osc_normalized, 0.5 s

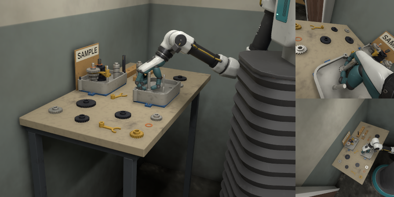R 456 -215 839, -3 16 -99, 98 20 1, 8, tips 19 30 107, 18 62 108, 6 45 62, -10 43 56, -22 42 51. Base. Camera 461 963 1261, 0 -93 -36, -100 -1 4

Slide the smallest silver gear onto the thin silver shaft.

[0.000, 0.000, 0.003, 0.000, 0.000, 0.000, 0.71, -0.003, -0.057, 0.019, -0.007, 0.061, 0.016, 0.000, 0.000, 0.000, 0.000, 0.000, 0.000, 0.000, 0.000, 0.000, 0.000, 0.000, 0.000]
